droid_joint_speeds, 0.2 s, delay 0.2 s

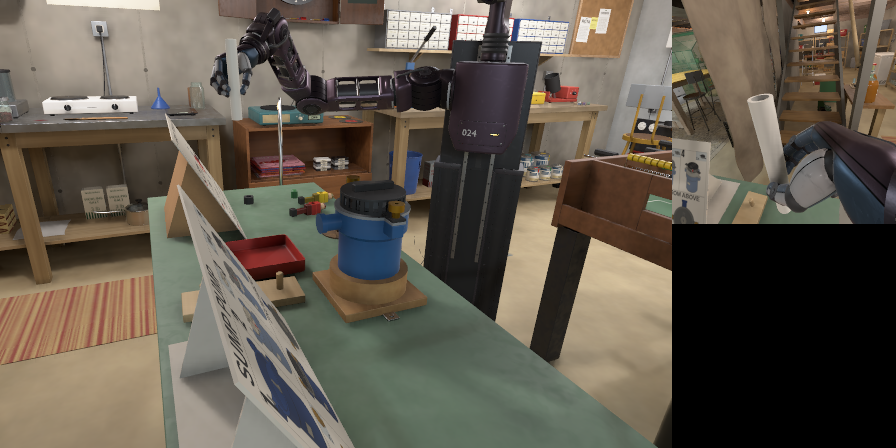R joints 60 74 -22 88 -114 73 -109, 547 -462 1170, 57 43 -70, 61 -79 0, 15, tips 12 25 104, 20 53 105, 5 53 105, -8 36 47, -18 35 42. Torso joints 648. Base. Camera 1310 23 1245, -88 -31 -37, -34 94 3

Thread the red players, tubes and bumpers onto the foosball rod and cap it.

[-0.01, 0.00, 0.00, -0.01, 0.00, -0.01, -0.01, 0.99, 0.000, 0.000, 0.000, 0.000, 0.000, 0.000, 0.000, 0.000, 0.000, 0.000, 0.000, 0.000, 0.000, 0.000, 0.000, 0.000, -0.112, -0.029, -0.55]
